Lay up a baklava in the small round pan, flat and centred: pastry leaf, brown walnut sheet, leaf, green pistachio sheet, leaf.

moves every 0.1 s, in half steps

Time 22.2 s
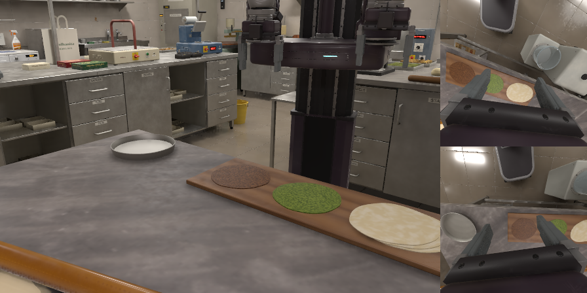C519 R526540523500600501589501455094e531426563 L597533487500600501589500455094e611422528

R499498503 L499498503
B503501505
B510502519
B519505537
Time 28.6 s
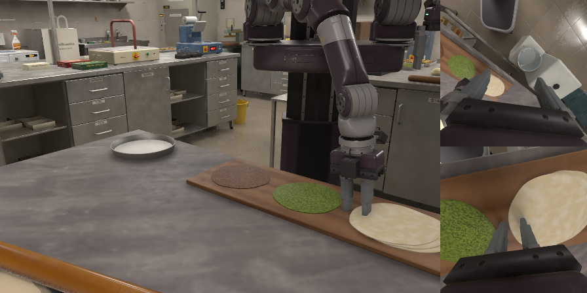C519 R571603430508599494577490437029e554495481 L625533472500600501599501484094e626422515

R500504502500500500500
hold
R500504502500500502500
hold
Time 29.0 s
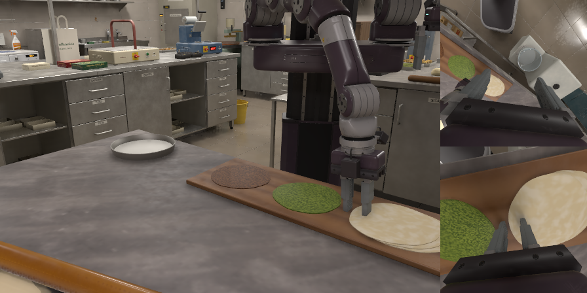C519 R571603430507600494577491437029e554496481 L625533472500600501599501484094e626422515

hold
hold
R499502502500500500471
hold
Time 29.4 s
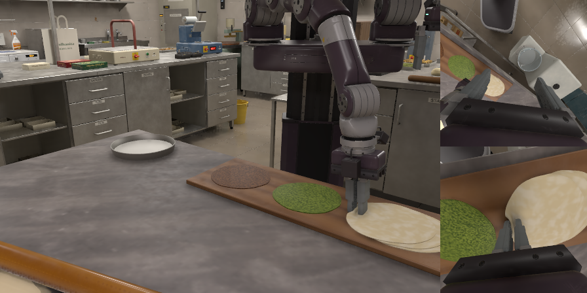C519 R571603430507600494577491437003e554496481 L625533472500600501599501484094e626422515

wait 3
R499504504
hold
hold
R499480502
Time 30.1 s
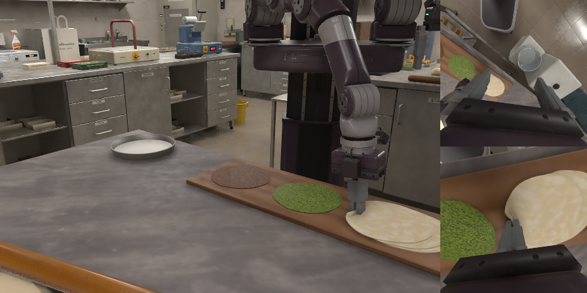C519 R571603430507600494577491437003e554496481 L625533472500600501599501484094e626422515

R497460505
R496440507
R494430510
R490418511500498500500
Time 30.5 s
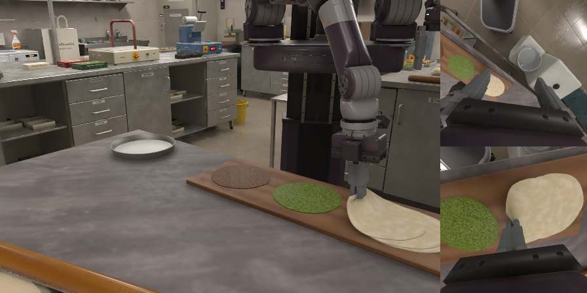C519 R571592431507600494577491437003e554485482 L625533471500600501599501484094e626422515

R488410511
R482400517
R471396526
R448404546502498500500
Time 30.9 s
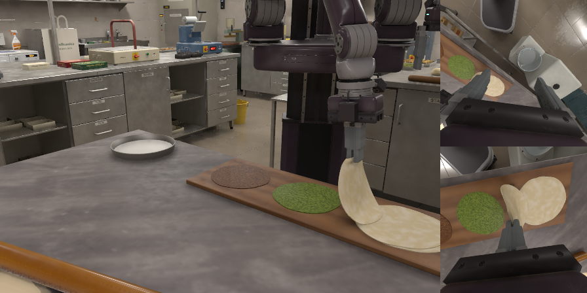C519 R567572434507599493577490437003e551466487 L625533471499600501599501484094e626422515

R423420564
R404452580502498501500
R394480588
R390494589502498501500
